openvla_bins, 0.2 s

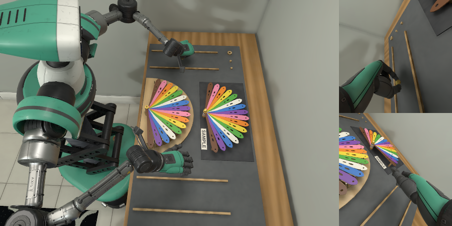R 7 192 872, -1 53 85, 95 -26 17, 0, tips 65 96 80, 23 80 105, 4 84 111, -14 79 106, -32 69 91. L 70 -291 1260, -20 7 98, -91 36 -21, 3, tips 15 -33 124, 16 -59 126, 7 -44 71, -10 -40 63, -21 -40 57. Base. Camera 1768, -1 -53 -85

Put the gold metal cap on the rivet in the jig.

128 128 128 128 128 128 0 128 128 128 128 128 128 128 128 128 128 128 128 128 128 128 128 128 128 126 129 130 1 128 128 128 128 128 128 128 128 128 128 128 128 128 128 128 128 128 128
